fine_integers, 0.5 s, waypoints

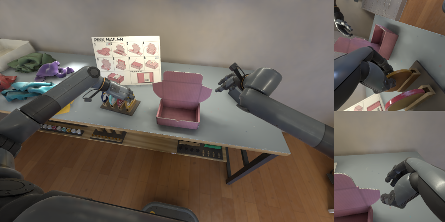R 643 -146 205, 24 52 -82, 91 -42 0, 30, tips 17 23 124, 26 70 125, 6 70 124, -13 40 67. L 599 311 89, 49 -6 -87, 13 99 0, 5, tips 17 -34 124, 24 -55 125, 6 -55 125, -13 -41 66. Base. Head 10 50. Camera 126 13 608, 63 11 -77, 17 -98 0
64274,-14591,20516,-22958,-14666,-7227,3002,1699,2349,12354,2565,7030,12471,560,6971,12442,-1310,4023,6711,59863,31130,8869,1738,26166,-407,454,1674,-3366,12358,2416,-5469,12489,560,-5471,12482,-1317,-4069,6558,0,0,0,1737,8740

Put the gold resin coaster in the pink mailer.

64287,-14591,20517,-22959,-14665,-7227,3038,1694,2316,12359,2553,7016,12434,560,6944,12447,-1310,4060,6696,59782,30642,14668,1740,26160,-408,0,1797,-4774,11917,2319,-4693,12168,560,-4793,12171,-1324,-4073,5948,0,0,1,1746,8741
